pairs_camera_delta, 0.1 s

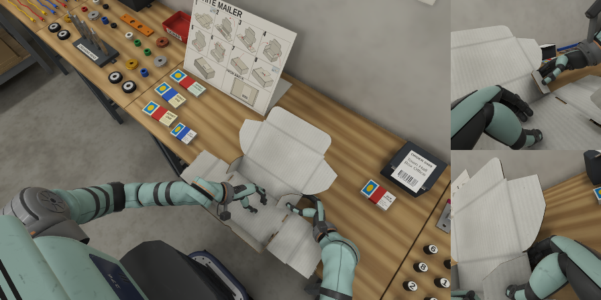R 207 150 804, -77 -29 58, 63 -52 58, 39, tips 13 13 104, 18 65 105, 3 65 105. L 103 171 819, 52 68 52, -71 68 -17, 23, tips 13 -21 105, 18 -57 105, 3 -57 105. Base. Camera 1678, -8 -47 -88

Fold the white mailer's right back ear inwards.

R: position x=+1 y=+0 z=+2 rotation rx=-0.1 ry=+0.0 rz=+0.2 grip=-1 thumb thumb_x=+0 thumb_y=+1 thumb_z=+0 index index_x=+0 index_y=+0 index_z=+0 middle middle_x=+0 middle_y=+0 middle_z=+0 | L: position x=+1 y=+5 z=+11 rotation rx=-0.9 ry=-1.1 rz=+0.6 grip=+4 thumb thumb_x=+0 thumb_y=+0 thumb_z=+0 index index_x=+0 index_y=+0 index_z=+0 middle middle_x=-4 middle_y=-8 middle_z=+4 | base forward=+0 left=+0 turn_left=+0.0
